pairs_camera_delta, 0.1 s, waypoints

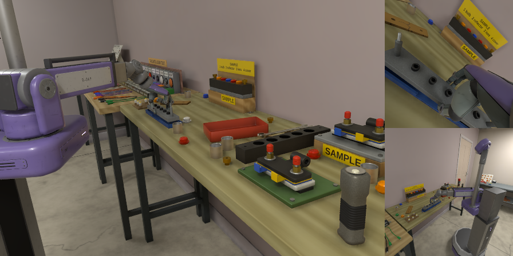R -141 -84 1496, 8 95 29, 91 -19 37, 46, tips 15 16 122, 23 77 123, 5 77 123, -8 28 64, -17 31 56. Base. Camera 387, -8 -95 -29

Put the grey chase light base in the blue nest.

position x=+2 y=+4 z=+2 rotation rx=-0.3 ry=-1.1 rz=+0.2 grip=-14 thumb thumb_x=+2 thumb_y=+37 thumb_z=-13 index index_x=-2 index_y=-20 index_z=-3 middle middle_x=+0 middle_y=-21 middle_z=-6 ring ring_x=+0 ring_y=+0 ring_z=-2 little little_x=+0 little_y=-1 little_z=+1
